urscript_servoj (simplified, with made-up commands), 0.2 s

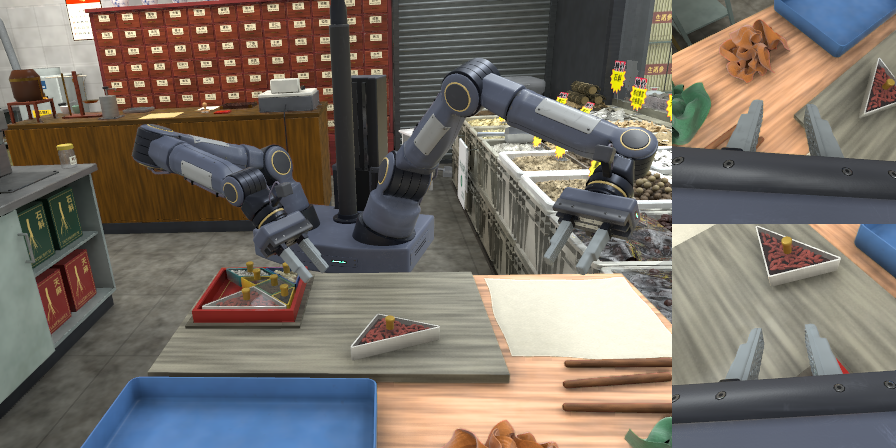R joints 13 64 62 99 113 -31 -5, 475 146 113, 16 73 -66, 98 -22 -1, 40. L joints 31 34 -46 64 71 84 71, 485 590 199, 73 -35 -59, -44 -90 0, 40. Torso joints 448. Camera 1281 583 538, -85 -40 -34, -41 91 -5
right: servoj([0.2221, 1.1147, 1.0739, 1.7259, 1.9734, -0.5432, -0.0842])
right: rq_move(162)
left: servoj([0.5363, 0.5915, -0.8100, 1.1225, 1.2395, 1.4707, 1.2449])
left: rq_move(161)
set_torso([0.448])

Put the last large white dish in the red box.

right: servoj([0.0907, 1.2228, 1.0749, 1.5473, 1.9886, -0.6022, -0.1575])
left: servoj([0.5369, 0.5918, -0.8096, 1.1217, 1.2396, 1.4723, 1.2450])
